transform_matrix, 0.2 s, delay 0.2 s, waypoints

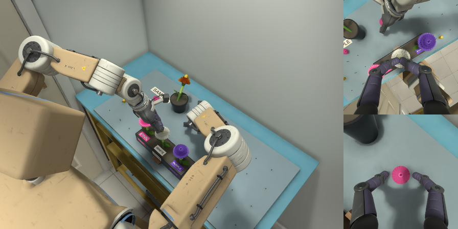R 579 -130 29, 45 22 -87, 43 -90 0, 54, tips 0 -36 146, 0 35 147. L 397 -65 202, 25 -25 -93, -70 -72 0, 0, tips 0 4 145, 0 -9 146. Base. Camera -19 -393 917, 52 35 -78, 52 -86 -4
right matrix: 0.784 0.425 0.451 0.579 0.367 -0.905 0.216 -0.130 0.500 -0.004 -0.866 0.029; gripper: 0.054; thumb: 0.000 -0.036 0.146; index: 0.000 0.035 0.147
left matrix: 0.672 -0.696 0.254 0.397 -0.650 -0.718 -0.248 -0.065 0.355 0.001 -0.935 0.202; gripper: 0.000; thumb: 0.000 0.004 0.145; index: 0.000 -0.009 0.146
base: 0.000 0.000 0.000

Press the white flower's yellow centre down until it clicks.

right matrix: 0.784 0.425 0.452 0.579 0.367 -0.905 0.215 -0.130 0.500 -0.003 -0.866 0.030; gripper: 0.038; thumb: 0.000 -0.027 0.146; index: 0.000 0.027 0.147
left matrix: 0.672 -0.698 0.248 0.419 -0.656 -0.716 -0.239 -0.047 0.344 -0.002 -0.939 0.210; gripper: 0.040; thumb: 0.000 0.030 0.146; index: 0.000 -0.029 0.147
